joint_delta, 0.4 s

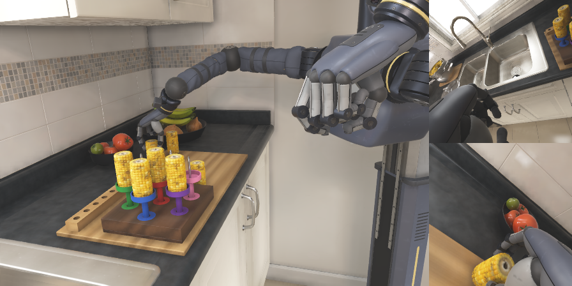R joints 97 53 -108 94 -124 70 -96, 622 -343 82, 0 0 -100, 84 -55 0, 36, tips 15 21 124, 24 71 125, 6 71 125, -9 40 62, -21 40 56. L joints 115 89 -81 108 94 -86 11, 441 440 307, 0 0 -100, -99 17 0, 6, tips 17 -32 106, 18 -63 108, 7 -43 74, -10 -40 66, -22 -39 60. Torso joints 732. Base. Camera 684 791 437, -23 -92 -31, -96 26 -6

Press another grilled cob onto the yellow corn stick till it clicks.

R537438524496540568515485t501522494i499490497m499487496r500500496l500501497 L500500500499500500499499t500500500i500500500m500500500r500500500l500500499 B500500500
